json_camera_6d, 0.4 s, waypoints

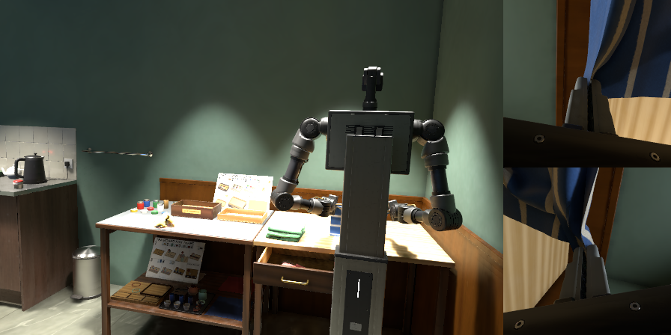R 787 247 1993, 10 12 99, -26 -95 15, 2. L 496 228 2068, 42 14 90, -23 97 -5, 3. Base. Camera 1423, 3 -99 -12
{"right": {"position": [0.787, 0.247, 1.993], "rotation": [-0.960, 0.274, 0.060, -0.263, -0.954, 0.146], "gripper": 0.002}, "left": {"position": [0.496, 0.228, 2.068], "rotation": [0.879, 0.187, -0.438, -0.230, 0.972, -0.048], "gripper": 0.003}, "base": [0.000, 0.000, 0.000]}

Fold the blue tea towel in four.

{"right": {"position": [0.796, 0.268, 2.036], "rotation": [-0.961, 0.269, 0.071, -0.252, -0.949, 0.187], "gripper": 0.003}, "left": {"position": [0.506, 0.249, 2.111], "rotation": [0.882, 0.184, -0.435, -0.245, 0.965, -0.089], "gripper": 0.003}, "base": [0.000, 0.000, 0.000]}
